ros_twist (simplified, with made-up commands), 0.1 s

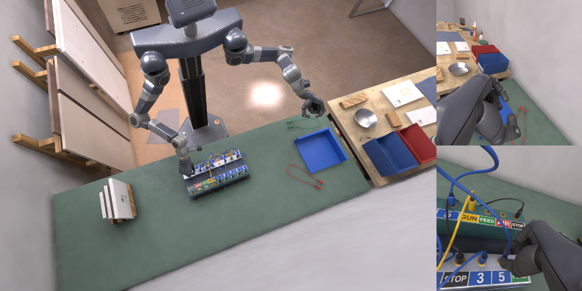R 523 -198 946, 11 21 -97, 92 -39 2, 0, tips 16 34 125, 16 53 126, 7 44 70, -10 41 63, -22 40 56. L 557 433 1277, 73 -23 -64, -30 -95 0, 14, tips 18 -27 106, 17 -68 108, 7 -43 74, -10 -40 66, -22 -39 59. Base. Camera 821 -166 2131, -32 13 -94, 35 94 1

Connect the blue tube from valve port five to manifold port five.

right_twist: {linear: {x: 0.000, y: 0.000, z: 0.000}, angular: {x: 0.00, y: 0.00, z: 0.00}}
right_gripper: {position: 0.000}
right_thumb: {thumb_x: 0.000, thumb_y: 0.000, thumb_z: 0.000}
right_index: {index_x: 0.000, index_y: 0.000, index_z: 0.000}
right_middle: {middle_x: 0.000, middle_y: 0.000, middle_z: 0.000}
right_ring: {ring_x: 0.000, ring_y: 0.000, ring_z: 0.000}
right_little: {little_x: 0.000, little_y: 0.000, little_z: 0.000}
left_twist: {linear: {x: 0.000, y: 0.000, z: 0.000}, angular: {x: 0.00, y: 0.00, z: 0.00}}
left_gripper: {position: 0.014}
left_thumb: {thumb_x: 0.000, thumb_y: 0.000, thumb_z: 0.000}
left_index: {index_x: 0.000, index_y: 0.000, index_z: 0.000}
left_middle: {middle_x: 0.000, middle_y: 0.000, middle_z: 0.000}
left_ring: {ring_x: 0.000, ring_y: 0.000, ring_z: 0.000}
left_little: {little_x: 0.000, little_y: 0.000, little_z: 0.000}
cmd_vel: {linear: {x: 0.000, y: 0.000}, angular: {z: 0.00}}
